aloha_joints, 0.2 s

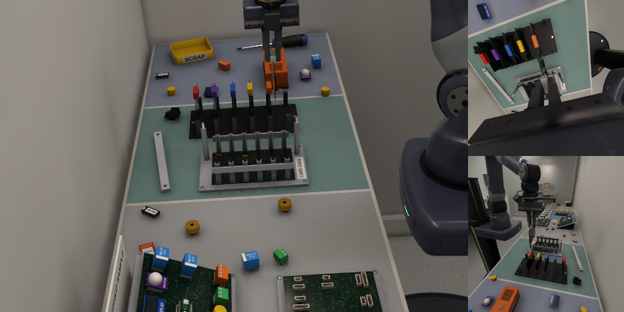R joints 29 24 88 0 68 56, 428 -207 216, 0 -1 -100, -100 -8 0, 11. Torso joints 541. Base. Camera 379 1044 865, 10 -80 -59, -100 -7 -7
[0.510, 0.415, 1.531, -0.007, 1.192, 0.981, 0.10, 0.541, 0.000, 0.000, 0.000]

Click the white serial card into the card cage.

[0.361, 0.400, 1.563, -0.005, 1.177, 1.135, 0.00, 0.541, 0.000, 0.000, 0.000]
